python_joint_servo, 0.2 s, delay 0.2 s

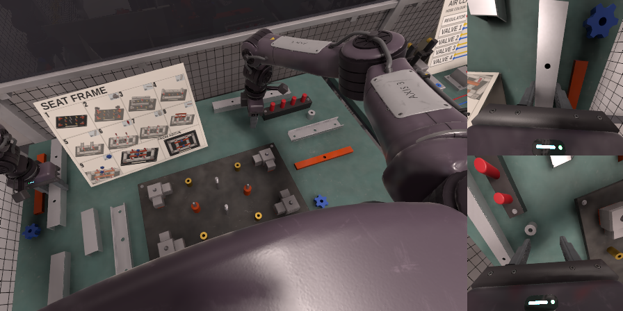R joints 78 28 -105 50 -67 4 41, 598 -268 55, 0 0 -100, -96 28 0, 59. L joints 70 31 -106 27 -62 15 92, 575 428 5, -1 0 -100, 1 100 0, 36. Torso joints 883. Base. Head -20 60. Camera 122 -21 706, 46 -17 -87, -34 -94 0
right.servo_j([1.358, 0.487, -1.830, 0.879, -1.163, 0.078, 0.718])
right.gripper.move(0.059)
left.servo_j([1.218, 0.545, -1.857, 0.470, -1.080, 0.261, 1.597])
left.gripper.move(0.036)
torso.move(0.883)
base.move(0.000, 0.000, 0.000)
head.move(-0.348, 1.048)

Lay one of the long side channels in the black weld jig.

left.servo_j([1.296, 0.657, -1.828, 0.666, -1.134, 0.190, 1.643])
left.gripper.move(0.000)
